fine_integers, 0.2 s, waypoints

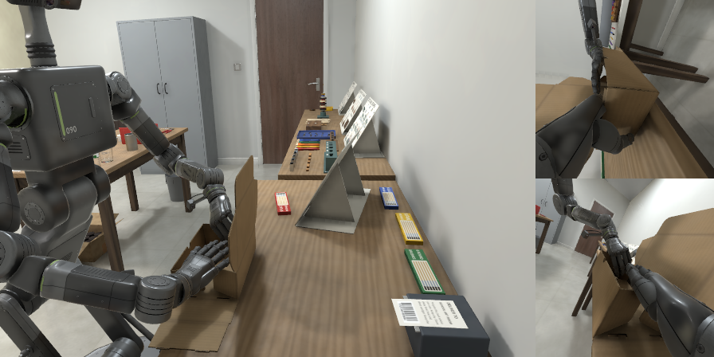R 436 -114 15, -7 59 -80, 25 79 56, 28, tips 50 105 74, 26 143 97, 4 153 102, -18 145 98, -40 124 84. L 452 84 26, 62 -4 -78, -6 99 -10, 14, tips 15 -32 125, 21 -61 125, 4 -61 126, -12 -61 122, -28 -63 109. Base. Camera 811 -826 535, -25 92 -31, 97 25 -4
43584,-11428,1495,-3230,-28394,-9200,2836,5043,10499,7441,2640,14346,9703,428,15324,10173,-1782,14463,9753,-4014,12385,8433,45155,8429,2556,-1121,24706,-930,1364,1473,-3208,12487,2124,-6079,12518,425,-6065,12580,-1237,-6149,12165,-2777,-6294,10911,0,0,0

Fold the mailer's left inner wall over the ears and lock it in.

43527,-11389,977,-3292,-28270,-9231,2765,4943,10599,7441,2686,14316,9760,401,15252,10228,-1788,14464,9753,-4049,12322,8522,45128,8540,2521,-1265,25509,-437,1336,1459,-3217,12488,2125,-6065,12517,427,-6057,12582,-1231,-6110,12156,-2787,-6307,10913,4,2,-2
